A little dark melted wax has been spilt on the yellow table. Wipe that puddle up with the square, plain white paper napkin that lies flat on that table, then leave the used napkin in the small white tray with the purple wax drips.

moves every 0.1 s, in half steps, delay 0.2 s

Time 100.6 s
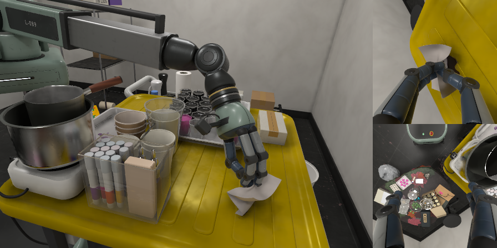C527 R409524323500600500587500549126t500425646i512574647m488574647e390471337 L536572336531574441462567564000t500511643i512511640m488501646e495524384

hold
hold
L505510493
L509522486
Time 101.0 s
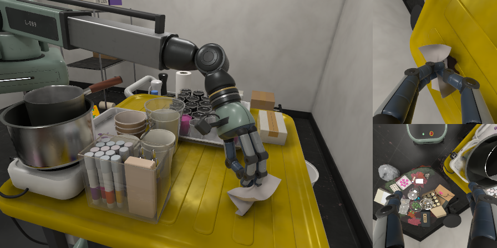C527 R409524323500600500587500549126t500425646i512574647m488574647e390471337 L536572336531574441462567564000t500511643i512511640m488501646e495524384

L515532481
L516532480
L515528483
L514526489
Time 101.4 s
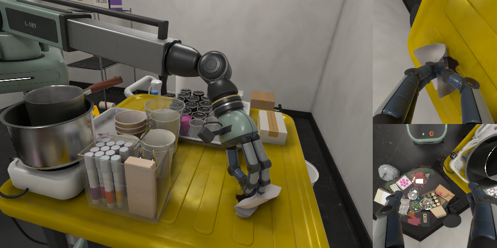C527 R409524323500600500587500549126t500425646i512574647m488574647e390471337 L538576334531574441462567564000t500511643i512511640m488501646e496527382

L514516509
L514508532
L502502549
L485502550
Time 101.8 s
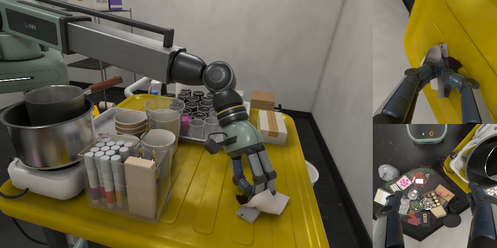C527 R409524323500600500587500549126t500425646i512574647m488574647e390471337 L540580333531574441462567564000t500511642i512510640m488501646e499531380

L467502537
L455502521
L451502500
L455502480500502500500
